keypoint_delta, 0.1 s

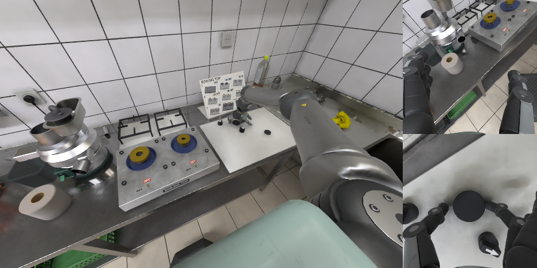R 252 621 739, 4 93 37, 100 -3 -4, 60, tips 0 -46 145, 23 100 131, 0 32 145, -23 98 133. L -528 313 -65, 13 51 85, 90 30 -32, 126, tips 0 76 145, 23 -74 147, 0 -74 147, -23 -74 147. Base. Head -24 45. Camera 1473, 0 71 71, 100 0 0

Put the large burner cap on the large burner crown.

R499501500493500500508499500t500502500i500503498m500509501r500504497 L500500500 B500500500
